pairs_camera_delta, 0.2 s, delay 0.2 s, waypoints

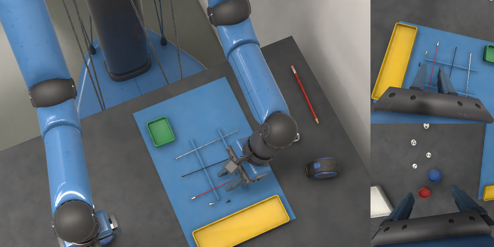R -198 249 1165, 0 33 94, 92 -37 13, 94. L 102 134 1275, -42 54 73, -45 -82 34, 30. Base. Camera 2153, 0 -33 -95

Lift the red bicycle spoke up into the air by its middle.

R: position x=+0 y=-1 z=+0 | L: position x=-6 y=+1 z=+0 rotation rx=+0.0 ry=+0.3 rz=+2.5 | base forward=+0 left=+0 turn_left=+0.0
